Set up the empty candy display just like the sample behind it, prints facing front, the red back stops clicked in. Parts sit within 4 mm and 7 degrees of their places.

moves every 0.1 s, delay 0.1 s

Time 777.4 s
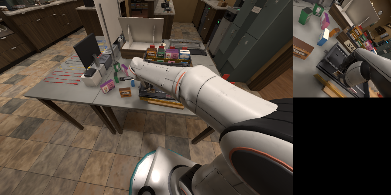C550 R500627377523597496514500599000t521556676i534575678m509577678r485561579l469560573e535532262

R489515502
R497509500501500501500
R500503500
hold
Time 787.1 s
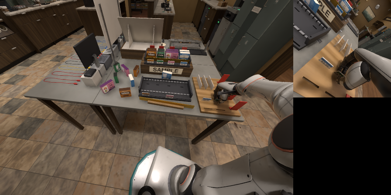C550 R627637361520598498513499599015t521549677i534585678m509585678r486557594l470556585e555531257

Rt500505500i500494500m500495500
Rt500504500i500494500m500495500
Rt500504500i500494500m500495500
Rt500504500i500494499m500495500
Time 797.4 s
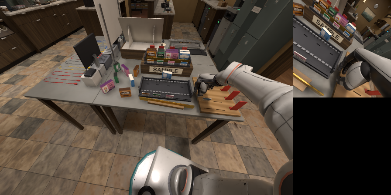C550 R592624365503600501514499599017t521547676i534586678m509585678r486557594l470555585e545529244

R543505494499500502500
R534506495499500501500
R523507496
R513507498
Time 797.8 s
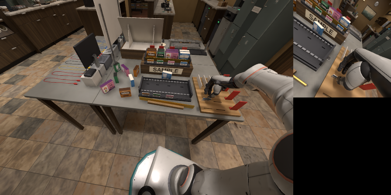C550 R607626363500600500514500599017t521547676i534586678m509585678r486557594l470555585e550530251

hold
R500500499500500500500
hold
hold
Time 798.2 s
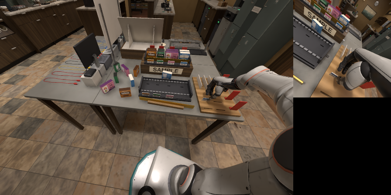C550 R609627363500600500514500599017t521547676i534586678m509585678r486557594l470555585e550530252

R499505500
R498512500500500499500
R498517500
R499518499
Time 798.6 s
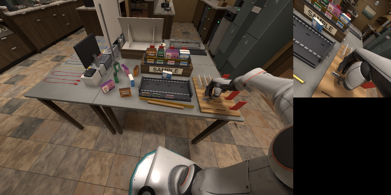C550 R608632363501600500514500599017t521547676i534586678m509585678r486557594l470555585e551530253

R500516499
R500512499
R500505499
hold
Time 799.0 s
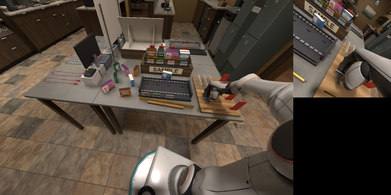C550 R608637363501600500514500599017t521547676i534586678m509585678r486557594l470555585e552530255

hold
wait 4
R499499500
hold
hold
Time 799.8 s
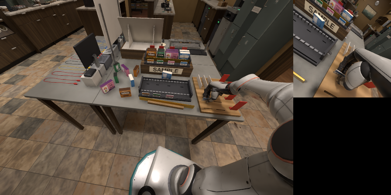C550 R608637363501600500514500599017t521547676i534586678m509585678r486557594l470555585e552530255

hold
Rt500504500i500494500m500495500
hold
Rt500504500i500494500m500495500
Rt500504500i500494500m500495500
Rt500504500i500494500m500495500
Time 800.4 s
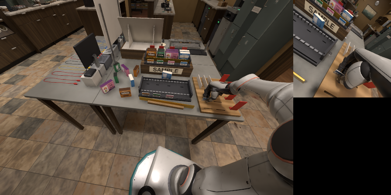C550 R608637363501600500514500599007t521551676i534579678m509580678r486557594l470555585e552530254

Rt500504500i500495499m500495500
Rt500499500i499498499m500499500
R500500499t501504499i499497499m500499499r500500499l500500499
Rt501509497i498495498m500497498r500500496l500500496
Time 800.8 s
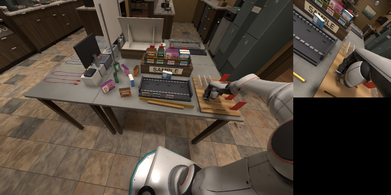C550 R608637363501600500514500599002t521553677i534576678m509576678r486557594l470555585e552530255

Rt501513496i498493498m500495498l501501496
Rm499495498r500500496l501501496
Ri499493498r500500496l501501496
Rr500500496
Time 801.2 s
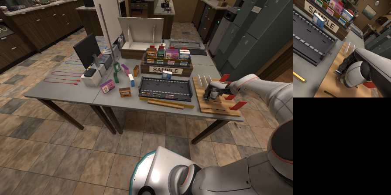C550 R608637363501600500514500599000t521555676i533575678m509576678r486557589l470556580e552530254

Rr500501496l500501497
Rr499501496l500501497
R500495499
R500487499r499501496l500501497
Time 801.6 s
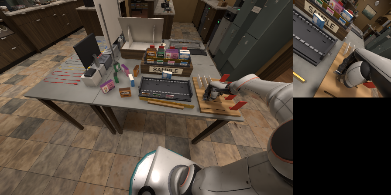C550 R608637363501600500514500599000t521555676i534575679m508575678r486558584l470558576e552530254

R493478500
R481473502499500499500
R467475504498500498500r500502498l500501498
R454483506497500497500
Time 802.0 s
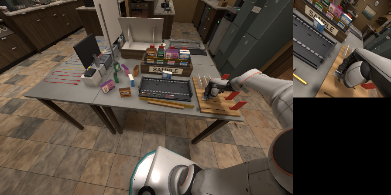C550 R602628364502600500514500599000t521555676i534574678m508576678r486559581l469558573e547530249

R446493507497500497500
R444497508497500497500
R448503507498500498500
R455509505498500499500
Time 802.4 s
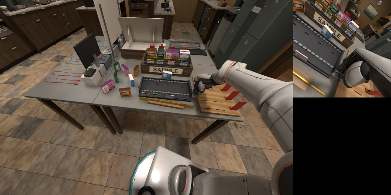C550 R580625367507600495515504599000t521555676i534574678m508576678r486560580l469559572e545529243

R468515503498500500500
R481518502499500500500
R493514501
R498506499
